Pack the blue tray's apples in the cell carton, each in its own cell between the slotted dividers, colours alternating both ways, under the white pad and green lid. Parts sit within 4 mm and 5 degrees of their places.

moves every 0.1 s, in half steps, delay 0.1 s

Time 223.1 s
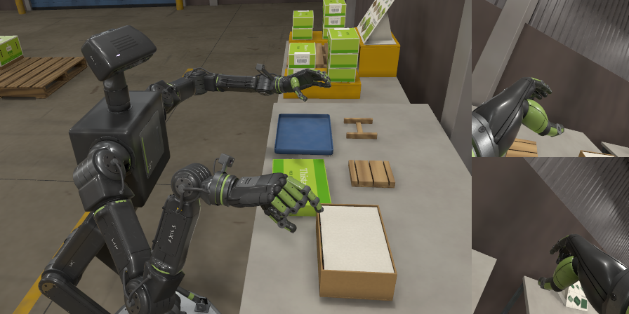C530 R525624412572564473560423478038t515510625i515583625m506544575r490540566l479539559e444679417 L558631589540515410420553473073t515498625i521409626m504410625r488409622l472407608e453645656

L496502549473480542500
L493506538474482544500
L490508530478486544500
L487506521482490543500
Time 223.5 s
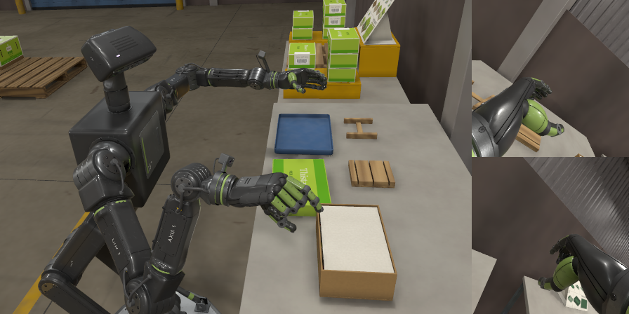C530 R525624412572564473560423478038t515510625i515583625m506544575r490540566l479539559e444679417 L558632599549511413413517453073t515498625i521409626m504410625r488409622l472407608e445641658

L481508506484492543500
L476514491486496542500e490478503
L473514479489500541500e500496500
Re500498500 L470514469491504540500e499460498
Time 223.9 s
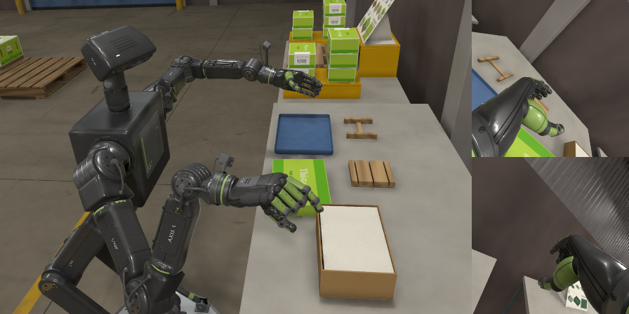C530 R525624412572564473560423478038t515510625i515583625m506544575r490540566l479539559e444679417 L555635600548517414416482449073t515498625i521409626m504410625r488409622l472407608e442634660

L467514462493506538500e499448498
L461520447492510544500e507444496
L455520434493514546500e513454494
L457516442495514537500e516466491
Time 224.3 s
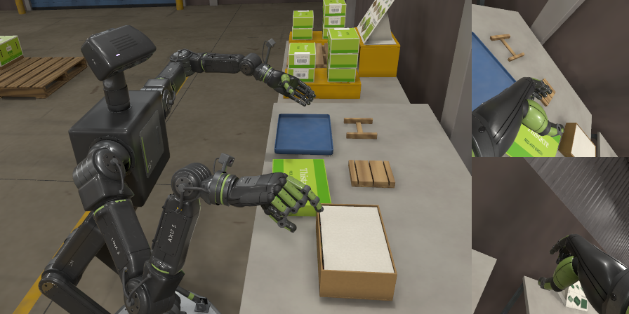C530 R525624412572564473560423478038t515510625i515583625m506544575r490540566l479539559e444679417 L548639593539524411422458454073t515498625i521409626m504410625r488409622l472407608e442627659

L464510457496510528500e509480495
L469506466498508521500e511484495
L472506471499508517500e509486495
L478504477498508515500e509488495
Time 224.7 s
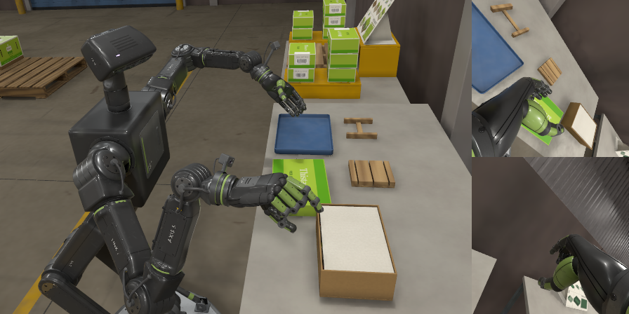C530 R525624412572564473560423478038t515510625i515583625m506544575r490540566l479539559e444679417 L540642583527529408430441461073t515498625i521409626m504410625r488409622l472407608e445621658

L483500484499506511500e504494499
L491498492
L495500497
hold
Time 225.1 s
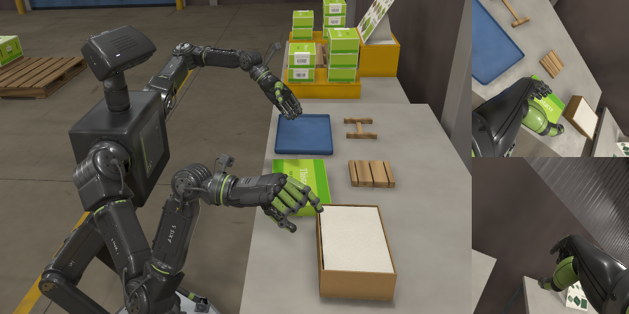C530 R525624412572564473560423478038t515510625i515583625m506544575r490540566l479539559e444679417 L537643580522530407432436463073t515498625i521409626m504410625r488409622l472407608e446620657

hold
hold
L499498502
L498504509500498500500
L496514522500496500500
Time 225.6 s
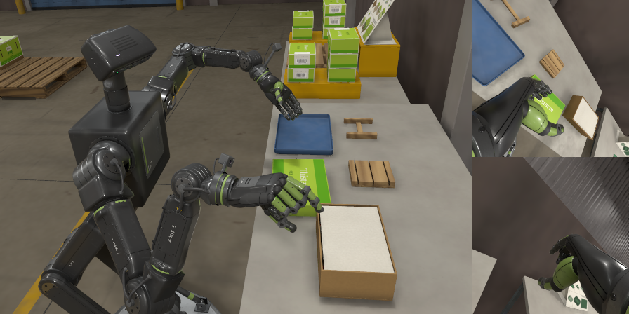C530 R525624412572564473560423478038t515510625i515583625m506544575r490540566l479539559e444679417 L537643581522530407432436463073t515498625i521409626m504410625r488409622l472407608e446620657

L495526533500494500500e484542509
L496538535500494500500e482554510
L495544525500496500500
Re500498500 L495552510e496576501
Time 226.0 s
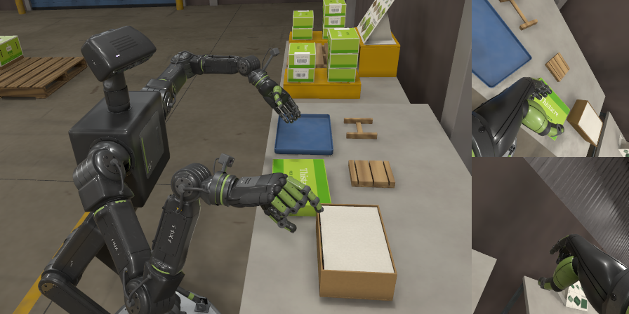C530 R525624412572564473560423478038t515510625i515583625m506544575r490540566l479539559e444679417 L537650587526530408434436461073t515498625i521409626m504410625r488409622l472407608e443629659

L496552495e506580494
L499546477500502500500e514574490
L501540468500506500500e521562485
L500528465500508500500e523550485
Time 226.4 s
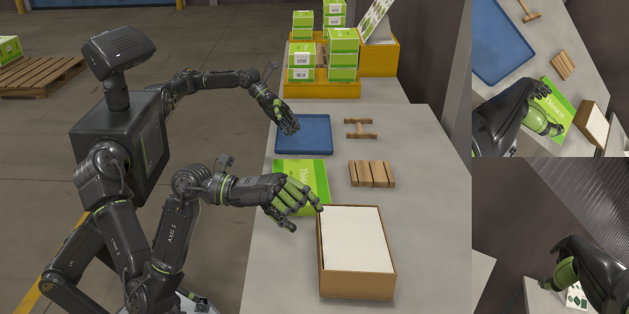C530 R525624412572564473560423478038t515510625i515583625m506544575r490540566l479539559e444679417 L537661585525530408434436461073t515498625i521409626m504410625r488409622l472407608e443646658

L500518471
L499508484500502500500
hold
hold
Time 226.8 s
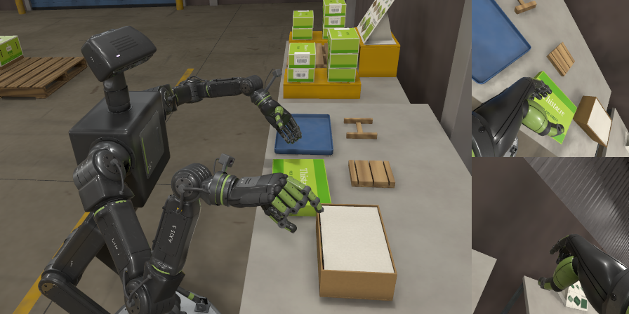C530 R525624412572564473560423478038t515510625i515583625m506544575r490540566l479539559e444679417 L537665580522530407433436464073t515498625i521409626m504410625r488409622l472407608e447654656

hold
hold
R502508533514500504500 L498498499
R503516566530502510500
R505516578535502512500
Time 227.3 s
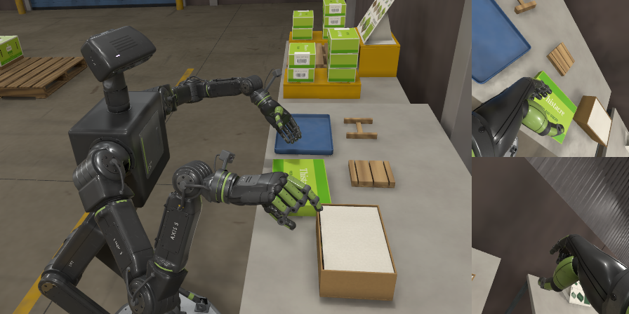C530 R526625417570568478562427472038t515510625i515583625m506544575r490540566l479539559e446679418 L537665580522530407433436464073t515498625i521409626m504410625r488409622l472407608e447654656

R505518578535502512500
R504518576535502510500
R504518574535502510500
R504520574535502512500
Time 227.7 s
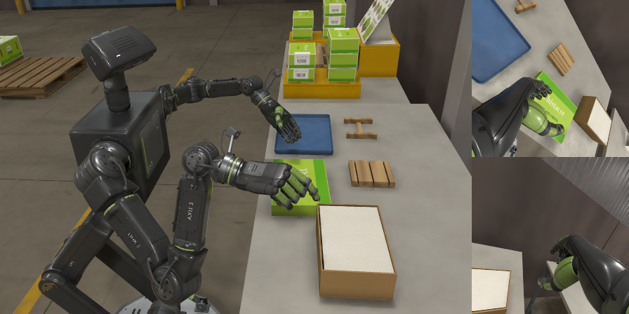C530 R527630435564577497567442453038t515510625i515583625m506544575r490540566l479539559e457679427 L537665580522530407433436464073t515498625i521409626m504410625r488409622l472407608e447654656

R504520574535502512500
R506520574535502512500
R506520574535502512500
R504520574535502510500e524500543
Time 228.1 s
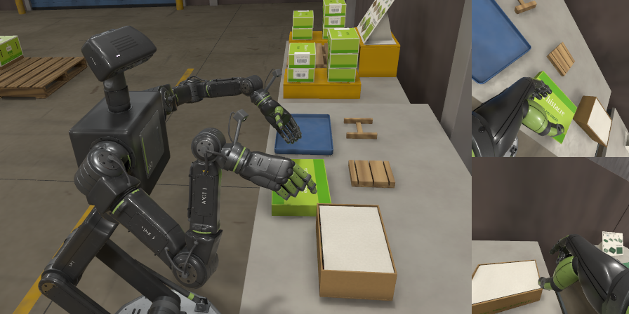C530 R528635452557580517570463439038t515510625i515583625m506544575r490540566l479539559e467678439 L537665580522530407433436464073t515498625i521409626m504410625r488409622l472407608e447654656

R504520574535502510500e506486492
R505520572533502511500e498476467
R504522568535502512500e502480480
R503522572535502512500e508494506 L498498499
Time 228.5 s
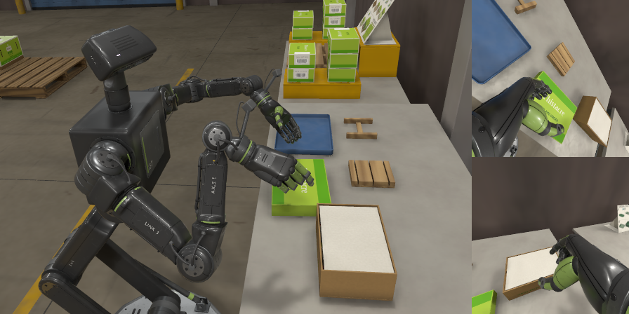C530 R530640470551578537571486431038t515510625i515583625m506544575r490540566l479539559e469676441 L537665580522530407433436464073t515498625i521409626m504410625r488409622l472407608e447654656

R504522574535502510500e510506526
R504522576536502510500e509514535
R506524574536502510500e505514530
R505522572535502510500e504508520
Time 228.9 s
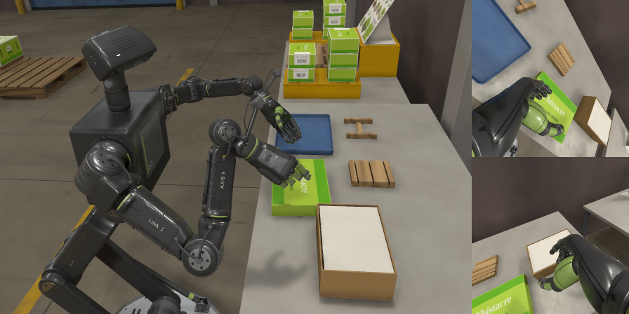C530 R531646488546569556570512429038t515510625i515583625m506544575r490540566l479539559e471676445 L537665580522530407433436464073t515498625i521409626m504410625r488409622l472407608e447654656

R503522572535502510500e502506514
R503522572535502510500e500506513
R503524572535502510500e500508513
R504524574536500510500e498510513
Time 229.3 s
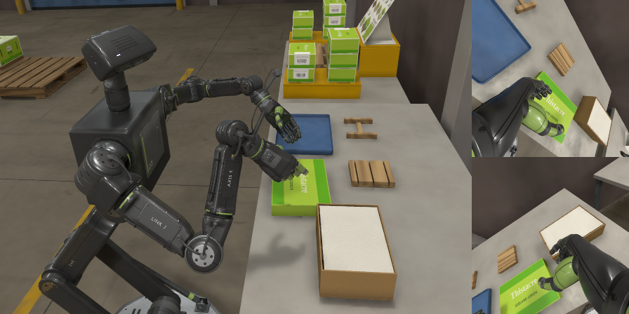C530 R532651505542555572567535434038t515510625i515583625m506544575r490540566l479539559e472678449 L537665580522530407433436464073t515498625i521409626m504410625r488409622l472407608e447654656

R504524574537500512500e497510511
R504524574535502510500e499506511
R504526570532504509500e497508509
R502534549525502507500e491510498
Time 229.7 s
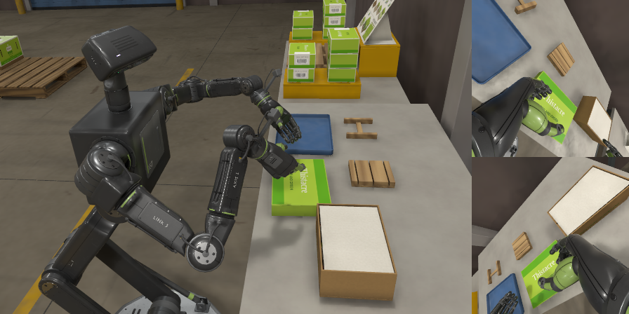C530 R533657522539538584562557446038t515510625i515583625m506544575r490540566l479539559e472680452 L537665580522530407433436464073t515498625i521409626m504410625r488409622l472407608e447654656

R500542527516500504500e485512486
R498536509507500502500e486512488
R498522501
R498510499
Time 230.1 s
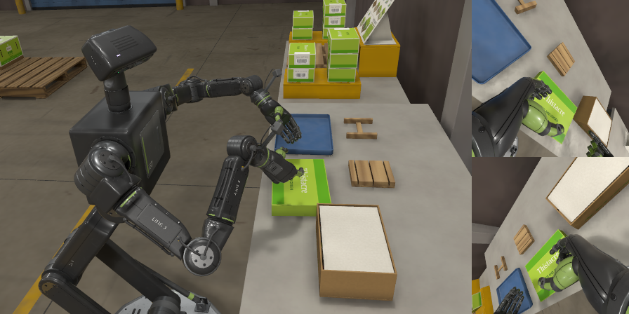C530 R534664529538530587560564452038t515510625i515583625m506544575r490540566l479539559e469683450 L537665580522530407433436464073t515498625i521409626m504410625r488409622l472407608e447654656

R498504499
hold
hold
hold
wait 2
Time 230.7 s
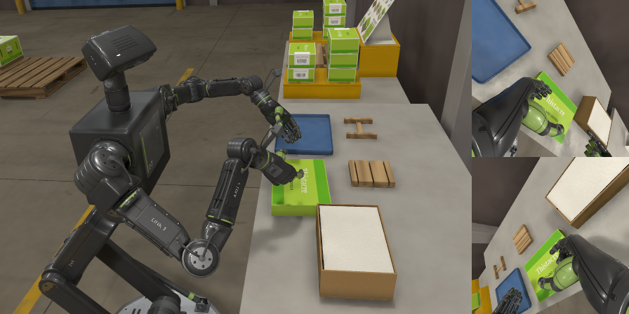C530 R534666528538530587560564452038t515510625i515583625m506544575r490540566l479539559e468684450 L537665580522530407433436464073t515498625i521409626m504410625r488409622l472407608e447654656

R499498496
hold
R497498497
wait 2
Lt501499500
Lt517492501i501491498m500496500r500499500
Lt545467494i502474492m500483500r499490499l499498499
Lt555441478i504465486m500460494r498479496l496491496
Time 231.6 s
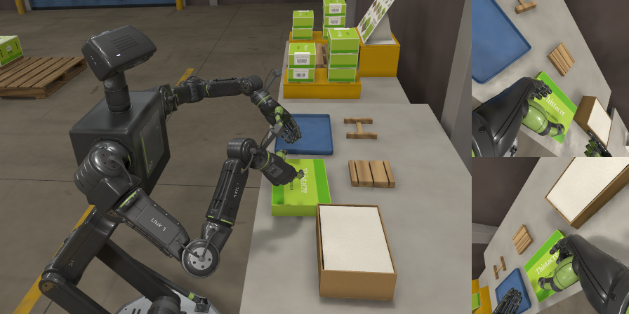C530 R534666528538530587560564452038t515510625i515583625m506544575r490540566l479539559e468684450 L537665580522530407433436464073t519496625i521407625m504409625r488409622l472407608e447654656

Lt537425460i504464480m500452485r496459485l491479487
Lt498428455i504472480m500463482r496463483l490475481
Lt484455470i502484486m500481487r497475485l493483486
Lt484479485m500490491r499490492
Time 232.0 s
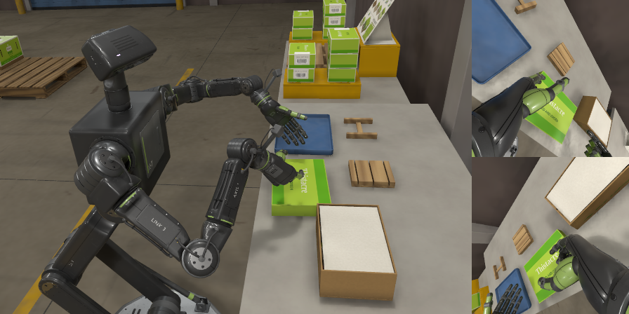C530 R534666528538530587560564452038t515510625i515583625m506544575r490540566l479539559e468684450 L537665580522530407433436464042t574418589i526364605m504359613r484369610l464388596e447654656

Lt491493496i500498497m500493494r499492492l498496495
Ri500501500 Lm500495495l499498497
Rt516507501i501510499m500500505r500500501 Ll499498497
Rt543530493i503531493m499511531r499500517l500499506
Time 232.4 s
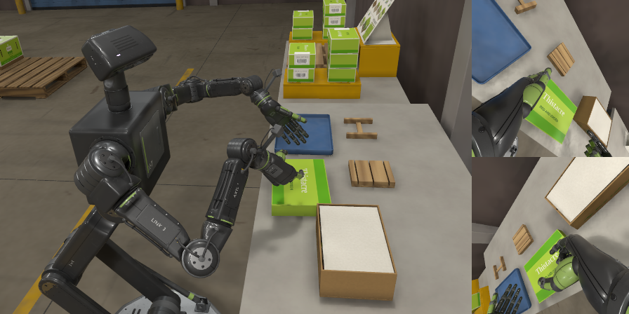C530 R534666528538530587560564452038t515510625i515583625m506544575r490540566l479539559e468684450 L537665580522530407433436464028t557397574i526359601m504347603r483356599l461378587e447654656

Rt554554477i507546483m497554550r496527548l496507529
Rt536570460i508542479m498597529r492578546l487541544
Rt499567455i508528480m500597494r493598516l480577522
Rt486543470i505514487r496577484l482572498
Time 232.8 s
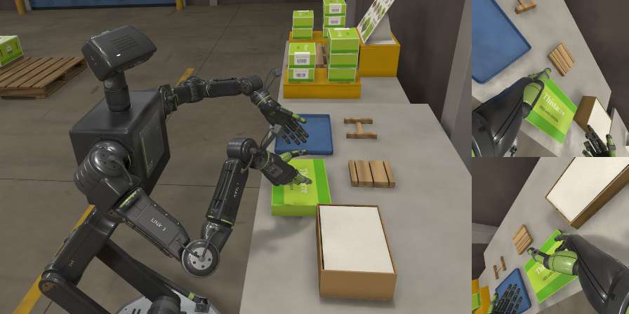C530 R534666528538530587560564452037t573560605i521628611m504594627r487566615l475547591e468684450 L537665580522530407433436464028t556396575i526359600m504347602r482355597l460378586e447654656

Rt486520486i503507493l496544482
Rt493507495i501503496m500505495r500511489l501512491
R498500499t495502499l502506495 L498500499
R498518501t497501500 L501518496
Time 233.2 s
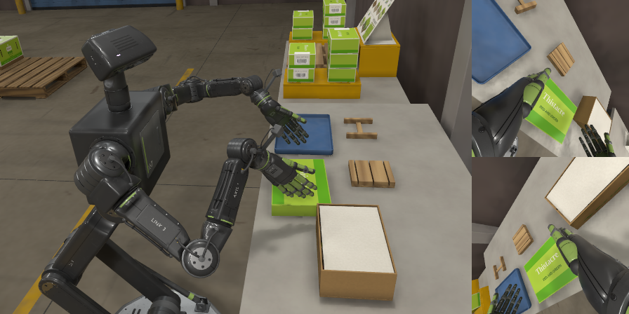C530 R534666528538530587560564452030t559603574i526643598m505653603r482643599l460620588e468684450 L537665580522530407433436464028t556396575i526359600m504347602r482355597l460378586e447654656

R498540501 L505538494502500499500
R500548500l499501498 L505548494
R500548500l499501498 L503548495
R499548502 L500548494
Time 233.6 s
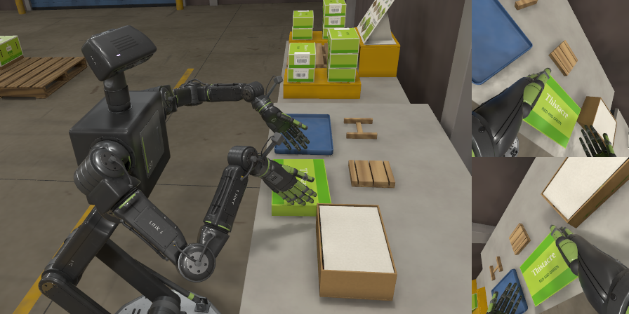C530 R534673529538530587560564452030t556604574i526643597m504654602r482645597l460623585e464687449 L538672580521530407432436463028t556396575i526359600m504347602r482355597l460378586e447658655

R497546503l500501499e477518494 L498546494
R497536505e484512496 L497536490
R498524509l500502498 L496524487
R500510515l500502498 L497510482
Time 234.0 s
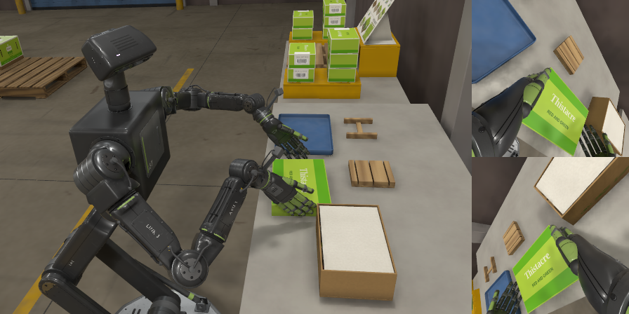C530 R534683530538530588560564452030t556604574i526643597m504653602r482645597l460623586e460691449 L539683578521530407432436464028t556396575i526359600m504347602r482355597l460378586e446662653

R499500519 L496502480
R499498519 L496498480
R498498515 L496496480i500499498
R497498511m500499500r500499501l500499500 L497496484499500498500i500498497
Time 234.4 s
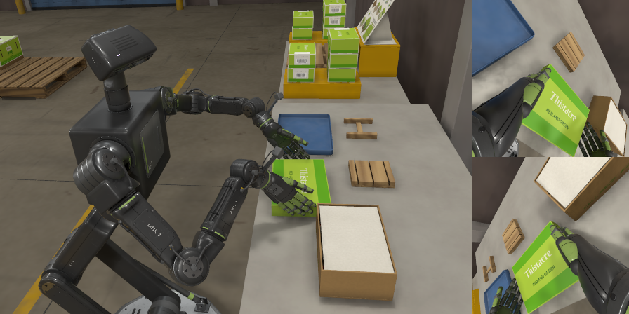C530 R535685534538530587560564452030t556604574i526643597m505654601r482645597l460624584e460692452 L539685575522531407433436463029t556396575i526359600m504346601r482355597l460378586e447665652

R498498507m500498502r500499502 Li500497496
R497496505504498499500 Lm501503504
Rm499498503r500498503l500499501 Lm501504504r500502503
Rm499497504 Lr500503503
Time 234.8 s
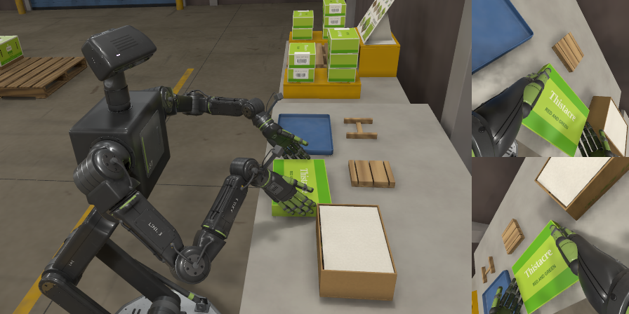C530 R535685535539531587560563451031t556604574i526643597m505656598r482648594l460624583e461692453 L539684574523531408432437462029t556396575i526359600m504344599r482353595l460377584e448666651

R497494503m499496505l500499502 L496494493m501504505r500502502
R497480503m499495506 L496480493
R497460503m500494507r500497504l500498503 L496460493m501504505r500504504
R497434505m500494507r500496504l500497503 L496436493m501505506
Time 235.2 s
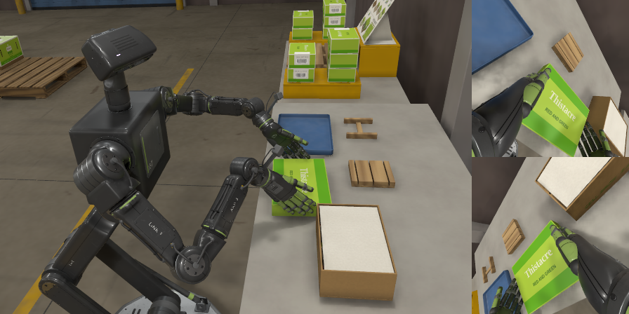C530 R535684534539531587560564451031t556604574i526643597m504656599r482647595l460624584e461692453 L539683574523531408432437462029t556396575i526359600m504344599r482353595l460377584e448665651

R495416506m500494507e540462509 L498418492r500504505l500501502
R495410506504496499500m500494507l500498503 L498410492m501505506
R496412501r500496505 L498412486
R504428478m500494506r500495505 L504428463r501505505l500501501
